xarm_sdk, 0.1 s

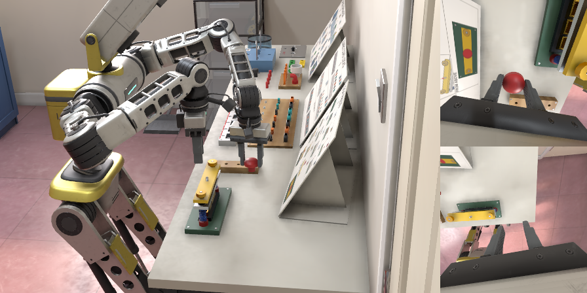R 370 -290 290, 0 0 -100, 17 -98 0, 39. L 446 33 100, 1 -1 -100, -99 12 -1, 42. Base. Camera 709 -1606 986, -19 87 -45, 98 19 -5
right.set_servo_cartesian([369.6, -289.9, 290.2, 179.8, 0.0, 10.0])
right.set_gripper_position(302)
left.set_servo_cartesian([446.2, 32.6, 100.2, -179.4, -0.2, -97.0])
left.set_gripper_position(328)
base.move(0.0, 0.0, 0.0)

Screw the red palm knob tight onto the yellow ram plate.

right.set_servo_cartesian([369.0, -290.3, 290.1, 179.8, -0.1, 10.0])
left.set_servo_cartesian([412.4, -9.7, 129.0, -179.8, 0.1, -104.5])
left.set_gripper_position(251)
base.move(0.1, 0.0, 0.0)
